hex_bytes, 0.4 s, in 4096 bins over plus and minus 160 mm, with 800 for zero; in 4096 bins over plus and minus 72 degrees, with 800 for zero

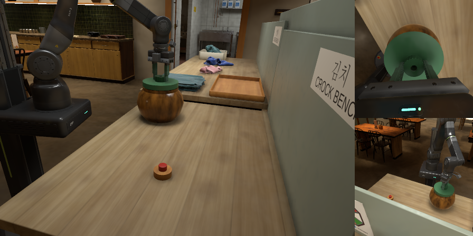R -68 240 1048, 0 100 0, 86 0 -50, 50. Camera 435, 1 39 92, 100 -4 0

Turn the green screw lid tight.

7F87FF7FA8007FDA17A2C
